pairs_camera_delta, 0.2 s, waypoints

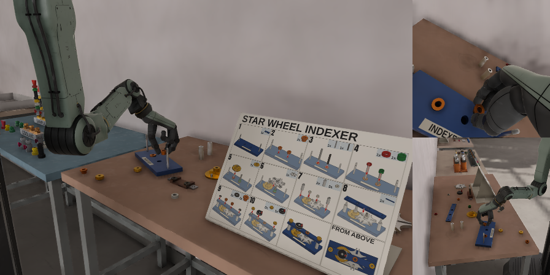R -163 45 1237, 1 96 27, 91 -13 41, 16, tips 20 37 148, 31 72 150, 8 73 150, -14 52 67. Base. Camera 442, -1 -96 -27

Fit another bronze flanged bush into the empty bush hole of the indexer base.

position x=-15 y=+12 z=+6 rotation rx=-0.1 ry=+2.0 rz=+1.0 grip=-14 thumb thumb_x=+2 thumb_y=+18 thumb_z=-5 index index_x=-2 index_y=-9 index_z=-3 middle middle_x=+0 middle_y=-9 middle_z=-4 ring ring_x=+0 ring_y=+0 ring_z=+1
